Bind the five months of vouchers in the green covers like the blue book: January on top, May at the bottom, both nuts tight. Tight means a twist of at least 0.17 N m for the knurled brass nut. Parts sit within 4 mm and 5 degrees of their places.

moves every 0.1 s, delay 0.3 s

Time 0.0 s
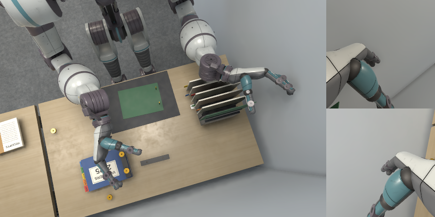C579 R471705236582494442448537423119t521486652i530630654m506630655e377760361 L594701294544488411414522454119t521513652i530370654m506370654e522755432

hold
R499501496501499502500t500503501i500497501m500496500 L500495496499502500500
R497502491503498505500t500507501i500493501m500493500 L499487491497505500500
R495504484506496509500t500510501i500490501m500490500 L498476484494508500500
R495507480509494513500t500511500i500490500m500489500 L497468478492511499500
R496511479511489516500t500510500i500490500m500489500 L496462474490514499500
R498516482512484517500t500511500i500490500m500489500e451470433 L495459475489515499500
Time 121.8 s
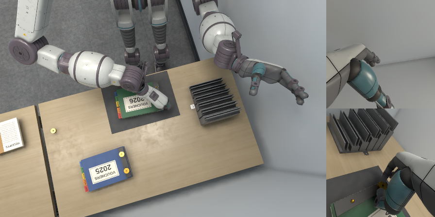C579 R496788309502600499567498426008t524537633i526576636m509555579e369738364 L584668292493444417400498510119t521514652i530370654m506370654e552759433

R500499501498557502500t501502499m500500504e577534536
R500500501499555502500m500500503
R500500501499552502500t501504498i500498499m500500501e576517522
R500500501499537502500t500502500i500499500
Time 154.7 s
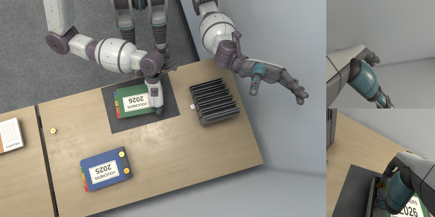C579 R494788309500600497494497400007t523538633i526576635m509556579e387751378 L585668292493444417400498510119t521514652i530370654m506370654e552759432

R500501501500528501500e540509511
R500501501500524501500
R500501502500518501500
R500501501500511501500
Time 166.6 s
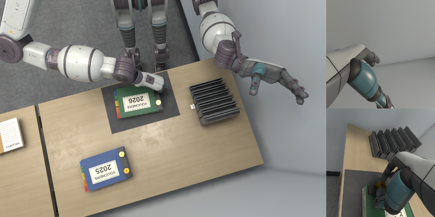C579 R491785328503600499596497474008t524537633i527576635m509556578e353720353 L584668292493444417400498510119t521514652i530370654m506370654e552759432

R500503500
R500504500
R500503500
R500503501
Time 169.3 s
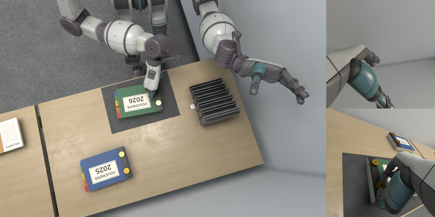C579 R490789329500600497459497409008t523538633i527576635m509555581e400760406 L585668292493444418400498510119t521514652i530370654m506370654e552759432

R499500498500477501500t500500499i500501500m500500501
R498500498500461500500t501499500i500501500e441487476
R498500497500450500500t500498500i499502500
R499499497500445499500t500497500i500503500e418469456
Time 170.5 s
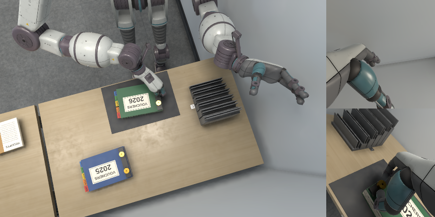C579 R490788328501600496574497433014t523534634i526582635m509554588e358735373 L584668292493444417400498510119t521514652i530370654m506370654e552759432

R501499499502460499500
R501499498502460499500
R501499499502459500500
R502499499501457500500
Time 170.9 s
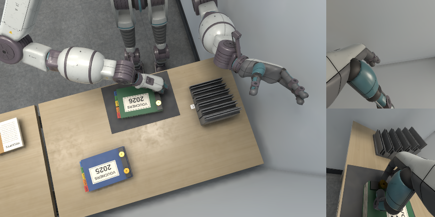C579 R491789328503600498600497494014t524534634i526582635m509554592e354713344 L584668292493444417400498509119t521514652i530370654m506370654e552759432

R502499500501455500500
R502499500501455500500t500502500m500500501
R502499501501459501500t500505500
R502498501501471501500
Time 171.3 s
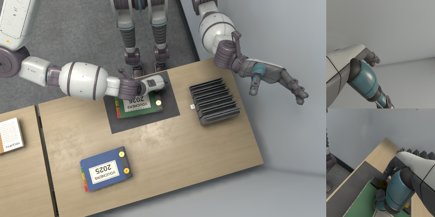C579 R491788328503600500590497543014t524534634i526582635m509554592e361705331 L584668292493444417400498509119t521514652i530370654m506370654e552759432

R501499501501497501500
R499500500501522501500t500499499i500499500
R498500501501538500500t500505496i501493497m500500498
R498499501500544499500t502513493i503485493m500499496e460502524
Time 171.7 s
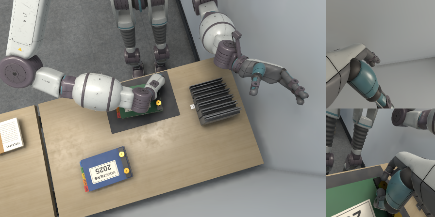C579 R492788328503600502554497584010t524537634i526582635m509554593e375703322 L585668292493444417400498510119t521514652i530370654m506370654e552759432

R499499501500544499500t503520490i504480490
R500498500500542499500m500500496
R500497498499540499500t503517493i503483492m500500496
R500498499499539499500t502515494i502485493m500500496
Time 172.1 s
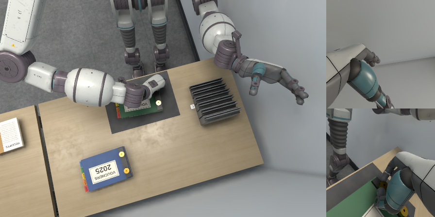C579 R491788328502600502585497553006t524540631i526578634m509554591e365705329 L584668292493444417400498510119t521514652i530370654m506370654e552759433

R499498500499540499500t502513495i502486494m500500496
R499498500499541499500t502509497i501489496m500500496
R499498499499542499500t501505498i501492497m500500496
R499499498498543499500t501503499i500495498m500500496
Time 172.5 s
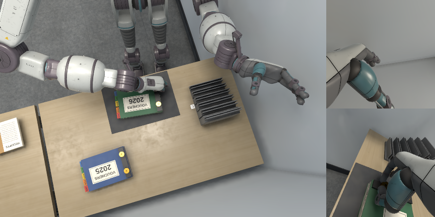C579 R491789328502600501600498499001t524543631i528575633m509553586e355711342 L585668292493444417400498510119t521514652i530370654m506370654e552759432

R498499498498547500500t501500500i500497499m500501497
R498499499499552500500t501499500i500499499e535552563
R498499500499556500500i500499499m500502500
R498500500498557501500t500499500i500499499m500501502e562549558
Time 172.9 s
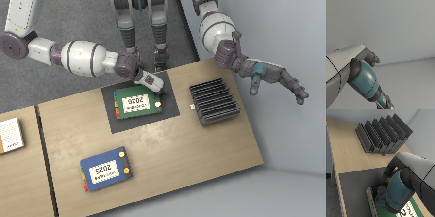C579 R491788328503600500583497444002t524542632i527576635m509553581e355728363 L585668292493444417401498510119t521514652i530370654m506370654e552759432

R499500501498557502500t500499501m500500504
R499500501499557502500i500499500m500499505e579536545
R499500503500553501500
R499500503499544502500t500501499e565517526
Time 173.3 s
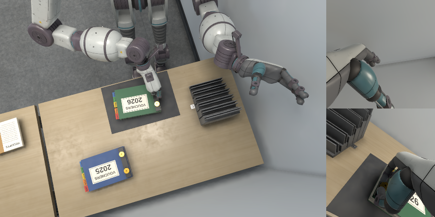C579 R490789328502600498512498401005t525540632i526577635m509555581e380753393 L584668292493444417400498510119t521514652i530370654m506370654e552759432

R499500503499530502500t500501499
R499500502500516502500t500498500i500501500m500500503
Rt500495501i500504500m500500507
R499500501500502501500t499494501i499505500m500500507
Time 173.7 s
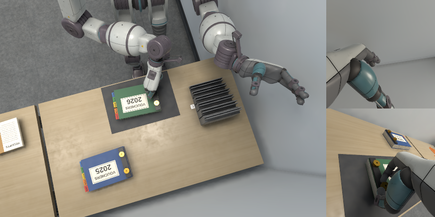C579 R490789329500600497452498412006t525540633i526577635m509554585e402760404 L585668292493444417400498510119t521514652i530370654m506370654e552759432

hold
Rt500498500i499503500
Ri500501500
R500496500t500497500i500502500
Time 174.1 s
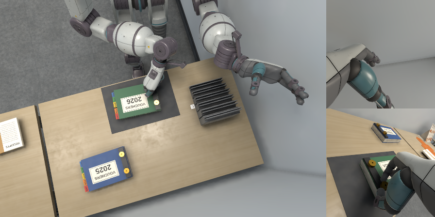C579 R490789329498600498440497420011t524536633i526581635m509554591e408761406 L584668292493444417400498510119t521514652i530370654m506370654e552759432

R500489500
R498486500t500498500
R493490501499500501500
R491498501
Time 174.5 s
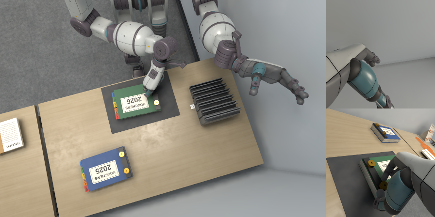C579 R490787329498600497440497420016t524532633i526584635m509554592e409761405 L584668292493444417400498510119t521514652i530370654m506370654e552759432

R494506501500500501500
R498510500e496499499
R500511500
R501508499
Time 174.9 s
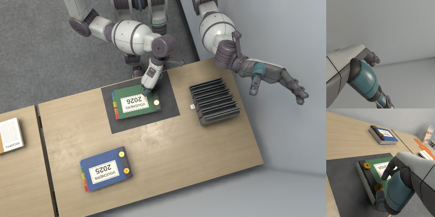C579 R487784330497600496440496420017t524532633i526585635m509554592e407761405 L584668292493444417400498510119t521514652i530370654m506370654e552759432

hold
R500501500
hold
hold
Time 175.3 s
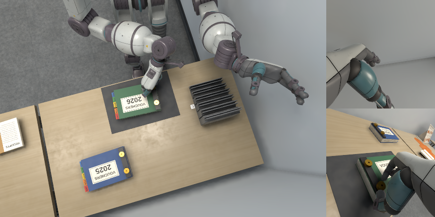C579 R487788330497600497440496420017t524532633i526585635m509554592e406761406 L585668292493444417400498510119t521514652i530370654m506370654e552759432

R500500500500502500500i500499500
R500500500500501500500t500504499i500496499m500500499
R500500499500489500500t500501500i500499500m500500501
R499500498501474500500t500503499i500497499m499500500e469496502
R498500498501459500500t500506498i501494498m500500497
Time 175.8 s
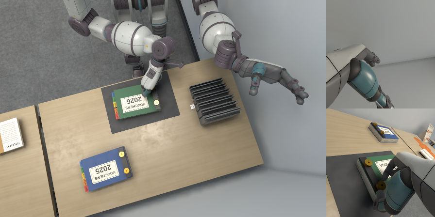C579 R487788330497600497439496421016t524532633i526583635m509554592e407761406 L584668292493444417400498510119t521514652i530370654m506370654e552759432

R499500499500449500500t499500500i500499500m499500500
R499498498500444499500t500499501i500502501m500500501
R499499498501444499500e421460452
R500500499501444498500
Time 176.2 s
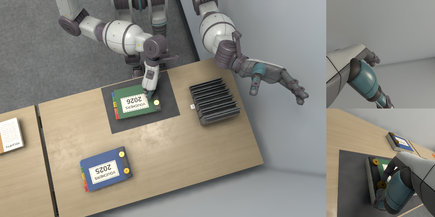C579 R487789329497600497486496401010t524536632i526579634m508554591e388757402 L585668292493444418400498510119t521514652i530370654m506370654e552759432

R501500499501444498500
R500500500502448498500
R500499499502452498500e466448437
R500499499503455499500
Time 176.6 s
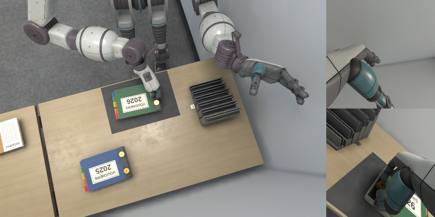C579 R487789328499600496560497420013t524534633i526582635m508554593e360740381 L584668292493444417400498510119t521514652i530370654m506370654e552759432

R500500499503457499500
R501499498503458499500
R500500499502458499500
R501499498502458499500e516468452
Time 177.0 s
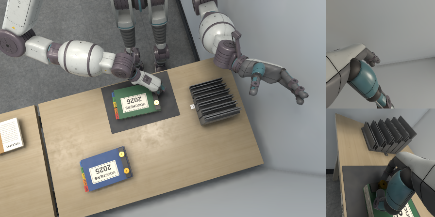C579 R488788328501600498596499473014t524534633i526582635m508554593e351721357 L584668292493444417400498509119t521514652i530370654m506370654e552759432

R501499499503458500500
R502499499503456500500
R502500500502454500500t500501500
R502500500502454500500t500504500
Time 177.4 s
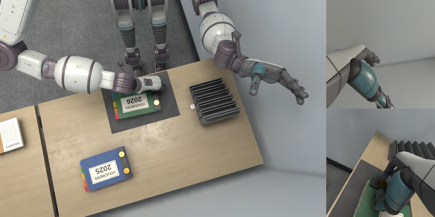C579 R488788328502600500595498531014t524534633i526583635m508554593e356708337 L584668292493444417400498509119t521514652i530370654m506370654e552759432

R502499501501456501500t500505500
R502499501501477501500
R501499502501507501500
R499500502500531501500t500500499i500497499
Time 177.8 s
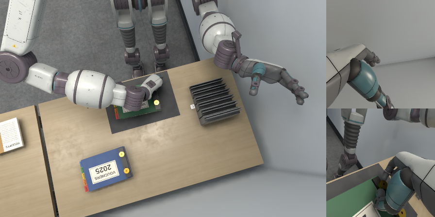C579 R489788328502600502558497581011t524537633i526582635m508554593e371705325 L584668292493444417400498509119t521514652i530370654m506370654e552759432

R499499502499543500500t501507496i502490496m500500497e462501525
R499499501500546500500t502515492i503483492m500499496
R500499501500544499500t503520490i503482491
R500499500499541499500t503518491m500500496
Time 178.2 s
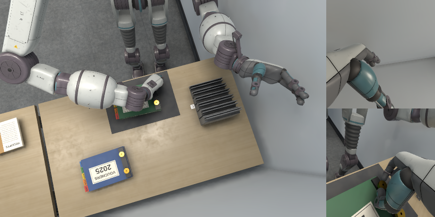C579 R489788328501600502580498560008t524538633i526579634m508554592e365706330 L584668292493444417400498510119t521514652i530370654m506370654e552759432

R500498500498540499500t502519491i503482491m500500496
R500499501499540499500t501518492i503483492m500500496
R500499501499540499500t500516493i503485493m500500496
R501499501499542500500t500514494i502486494m500500496
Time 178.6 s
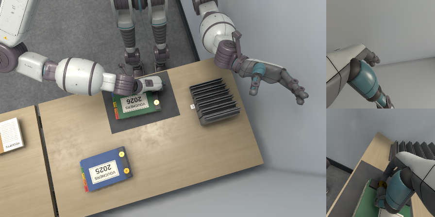C579 R488788328501600501600499505005t526540632i526578634m508554587e353711343 L584668292493444417401498510119t521514652i530370654m506370654e552759433

R501499500498544500500t500512494i502488494m500500496
R500499500498547500500t500511495i502489495m500501497
R500499500498551501500t501509496i502491496m500501498e533552560
R500499499499555501500t500509496m500501498
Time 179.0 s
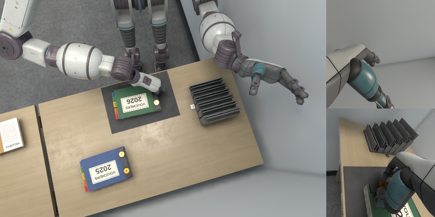C579 R488788328502600500586498449006t525540633i526578634m508554582e352726364 L584668292493444417401498510119t521514652i530370654m506370654e552759433

R500499499499556501500t500508496i501492496m500501498e560551556
R499499500499557501500t500508497i501493497
R499499500498557502500t500507497e578539546
R499499501499554502500
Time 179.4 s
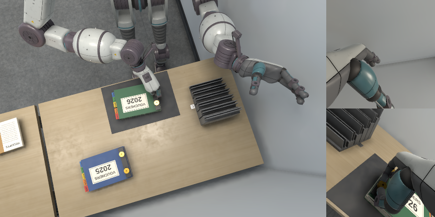C579 R488789328501600498529498404007t525539633i527577634m508555579e369747388 L584668292493444417400498510119t521514652i530370654m506370654e552759433

R499499501499547502500i501494497e579523542
R499499502499535502500t500505498i500496498e565515537
R499499502500520502500t500501500i500499500
R498499501500503502500t500499500i500501500
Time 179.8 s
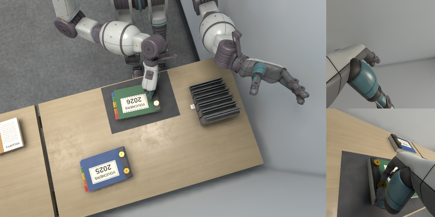C579 R488789329500600497463497407007t524539633i527577635m508555578e392758402 L585668292493444417400498510119t521514652i530370654m506370654e552759432

R498500500500485501500
R498500499500469501500t500499500
R499499499500455500500t500499500i500501500e431483473
R500499498500447499500t500497500i500502500
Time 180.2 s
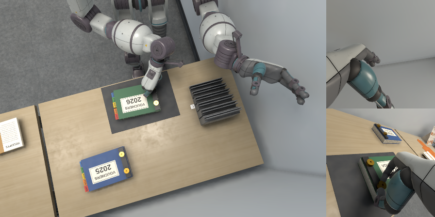C579 R487788329497600498445496416009t524538633i526579635m508555578e408762411 L585668292493444417400498510119t521514652i530370654m506370654e552759432

R500500499501444499500i500502499e417465453
R500500500501443499500t500498499
R500499499501443498500t500499500i500501500m500499505
R500499499502445498500m500498509e444447437
